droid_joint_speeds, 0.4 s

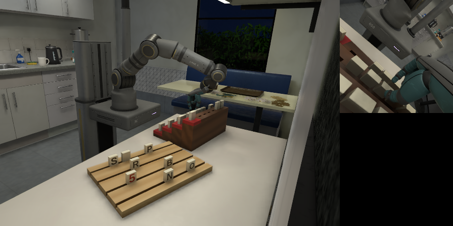R joints 14 44 35 77 -4 99 -149, 427 88 959, -3 2 -100, -98 19 4, 10, tips 12 23 105, 13 56 106, 6 36 61. Torso joints 550. Base. Camera 848 -833 1274, -49 81 -32, 85 52 4

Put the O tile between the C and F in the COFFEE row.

[0.20, -0.14, -0.07, -0.20, 0.48, -0.03, 0.60, 0.87, 0.000, 0.000, 0.000, 0.000, 0.000, 0.000, 0.000, 0.003, 0.002, 0.000, 0.000, 0.000, 0.000]
